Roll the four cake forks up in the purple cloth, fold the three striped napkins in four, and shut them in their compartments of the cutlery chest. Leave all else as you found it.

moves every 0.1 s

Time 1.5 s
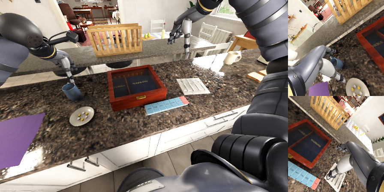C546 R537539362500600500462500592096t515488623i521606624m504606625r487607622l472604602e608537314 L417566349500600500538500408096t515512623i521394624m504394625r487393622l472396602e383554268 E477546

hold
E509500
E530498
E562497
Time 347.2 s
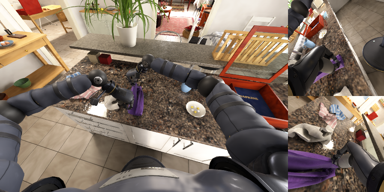C552 R481621373499600500409499541000t514538626i523545624m507549626r490543556l478542551e570575321 L479617322501600500401501512000t516459623i517446624m506455563r490457556l478458551e386572289 E494552

R510495501 L510495500
R510496501 L510495499
R509496501 L510495499
R510497501 L510496500
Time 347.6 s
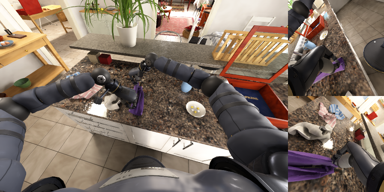C552 R485619373499600500409499541000t514538626i523545624m507549626r490543556l478542551e574574320 L483615322501600500401501512000t516459623i517446624m506455563r490457556l478458551e389572291 E494552

R510498500 L511496500
R510500499e510497498 L511497499
R511500500 L511498499e507496507
R511499500 L511499499
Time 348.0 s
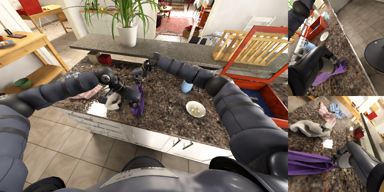C552 R490619373499600500409499541000t514538626i523545624m507549626r490543556l478542551e578573320 L488614322501600500401501512000t516459623i517446624m506455563r490457556l478458551e392571294 E494552

R510499500 L511499500
R510500500 L511500500
R510501499 L511500499
R511501499 L511501499
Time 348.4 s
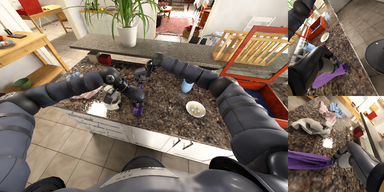C552 R494619373499600500409499541000t514538626i523545624m507549626r490543556l478542551e582574318 L493614321501600500401501512000t516459623i517446624m506455563r490457556l478458551e395571297 E494552

R511502499 L512502499
R510502500 L511503499
R510503500 L510503499
R510503499 L510504499
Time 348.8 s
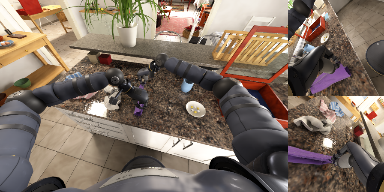C552 R499620373499600500409499541000t514538626i523545624m507549626r490543556l478542551e585574317 L497615321501600500401501512000t516459623i517446624m506455563r490457556l478458551e399572299 E494552

R510503499 L510504499
R510502499 L510504499
R508502499 L508503499
R505502500 L506502499
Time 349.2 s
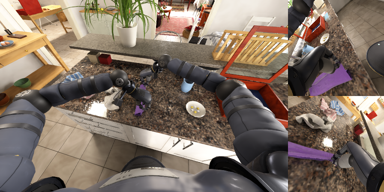C552 R503621372499600500409499541000t514538626i523545624m507549626r490543556l478542551e588575315 L501617321501600500401501512000t516459623i517446624m506455563r490457556l478458551e402573301 E494552

R502501500 L503501500
hold
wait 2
R501500500 L501501500
R503501499 L503503500
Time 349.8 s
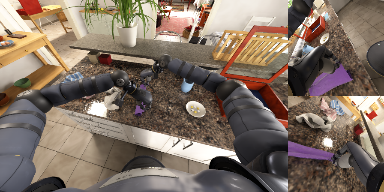C552 R503621372499600500409499541000t514538626i523545624m507549626r490543556l478542551e589575315 L502617321501600500401501512000t516459623i517446624m506455563r490457556l478458551e403573301 E494552

R505503499 L504505499
R505504499 L505505499
R505504499 L506506499
R506504499 L506506499
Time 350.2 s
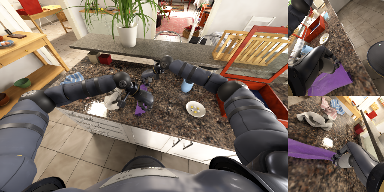C552 R505623372499600500409499541000t514538626i523545624m507549626r490543556l478542551e590576314 L504620321501600500401501512000t516459623i517446624m506455563r490457556l478458551e405575302 E494552

R506504499500501500500 L505506499
R506504499 L505506499
R506504499 L505506499
R505504500 L505506499
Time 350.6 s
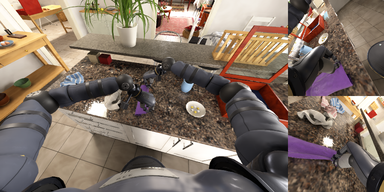C552 R508625372499600500409499542000t514538626i523545624m507549626r490543556l478542551e592577313 L506623320501600500401501512000t516459623i517446624m506455563r490457556l478458551e407576303 E494552

R505505500 L505506500
R505506499 L505507500
R505506499 L504508500
R504505499 L504508499
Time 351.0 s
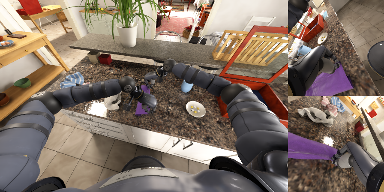C552 R510627371499600500409499542000t514538626i523545624m507549626r490543556l478542551e594578312 L508626320501600500401501512000t516459623i517446624m506455563r490457556l478458551e408578303 E494552

R504505500 L503507499e502500501
R503506500 L503507499
R503506499 L503507500
R504506499 L503508499
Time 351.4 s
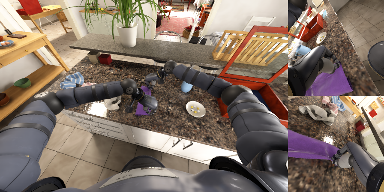C552 R511630371499600500409499542000t514538626i523545624m507549626r490543556l478542551e594579311 L510629320501600500401501512000t516459623i517446624m506455563r490457556l478458551e410579303 E494552

R504506499 L503508500
R503506499 L503507500
R503505500501500500500 L502506500
R502503500 L502504499
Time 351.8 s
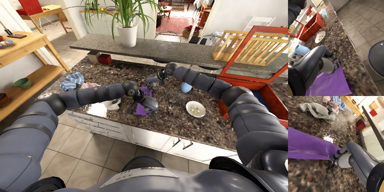C552 R513632371499600500409499542000t514538626i523545624m507549626r490543556l478542551e595580310 L511632320501600500401501512000t516459623i517446624m506455563r490457556l478458551e411581303 E494552

R501501500 L501502499
hold
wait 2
R501500499t504530487i497491496m498487492r500500501l501500501 Lt502479491i504520491m500500501r500500501l501500501
Rt503516493i500501499m499498496r500499502l501498502 L501500500t501491496i502509496m500502503r500501502l501500503
